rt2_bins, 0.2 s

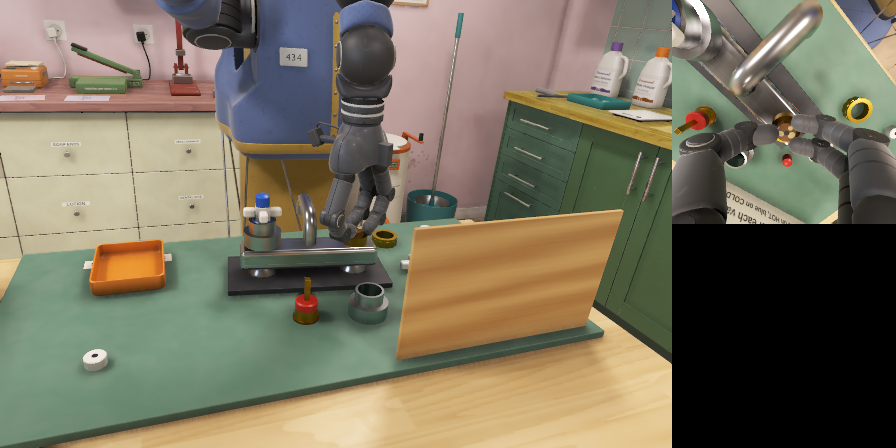R 711 -49 86, -3 3 -100, -67 74 5, 13, tips 0 -18 157, 15 18 160, -15 18 160. Base. Camera 1365 -271 410, -88 26 -41, 25 97 6

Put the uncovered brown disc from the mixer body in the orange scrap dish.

0 128 128 129 129 129 128 255 128 128 128 128 128 128 128 128 128 128 128 128
